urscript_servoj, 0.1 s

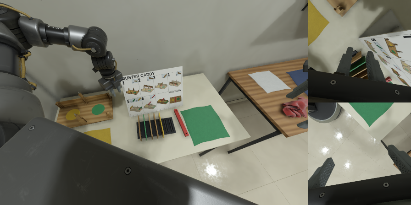R joints 140 43 -131 115 -72 30 -115, 461 -344 440, 0 0 -100, 100 -1 0, 110. L joints 107 54 -119 119 -72 1 42, 441 372 254, 0 0 -100, 93 -36 0, 28. Torso joints 918. Head 20 55. Camera 118 26 753, 54 20 -82, 34 -94 0
servoj([2.4405, 0.7473, -2.2905, 2.0150, -1.2538, 0.5165, -2.0127]) # right
rq_move(0) # right
servoj([1.8685, 0.9410, -2.0757, 2.0755, -1.2625, 0.0246, 0.7295]) # left
rq_move(191) # left
set_torso([0.918])
set_head([0.3500, 0.9579])

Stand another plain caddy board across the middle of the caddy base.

servoj([2.4404, 0.7455, -2.2895, 2.0154, -1.2536, 0.5169, -2.0106]) # right
servoj([1.8678, 0.9429, -2.0759, 2.0736, -1.2618, 0.0251, 0.7262]) # left
